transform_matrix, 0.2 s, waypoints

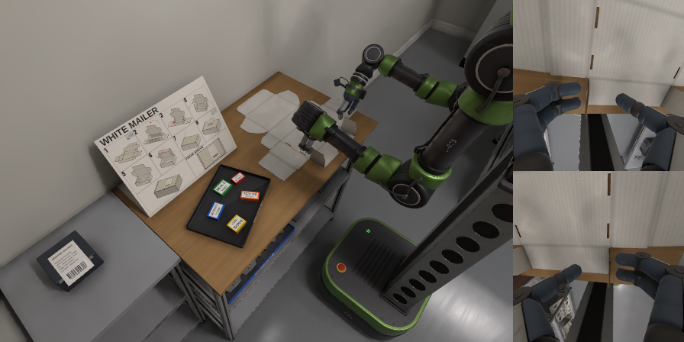R 450 -82 79, 3 16 -99, 7 -99 -16, 43, tips 0 -31 130, 12 29 131, -12 30 131. L 455 117 77, 5 -15 -99, 5 -99 15, 44, tips 0 31 129, 12 -30 130, -12 -30 131. Base. Camera 93 851 929, 40 -46 -79, -75 -66 1
right matrix: 0.997 0.066 0.029 0.450 0.060 -0.985 0.161 -0.082 0.039 -0.159 -0.987 0.079; gripper: 0.043; thumb: 0.000 -0.031 0.130; index: 0.012 0.029 0.131; middle: -0.012 0.030 0.131
left matrix: 0.997 0.054 0.046 0.455 0.060 -0.987 -0.146 0.117 0.038 0.148 -0.988 0.077; gripper: 0.044; thumb: 0.000 0.031 0.129; index: 0.012 -0.030 0.130; middle: -0.012 -0.030 0.131
base: 0.000 0.000 0.000

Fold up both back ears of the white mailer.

right matrix: 0.999 0.039 0.017 0.510 0.036 -0.989 0.142 -0.105 0.023 -0.142 -0.990 0.064; gripper: 0.044; index: 0.012 0.030 0.131
left matrix: 0.999 0.027 0.024 0.513 0.030 -0.991 -0.133 0.138 0.020 0.134 -0.991 0.062; gripper: 0.045
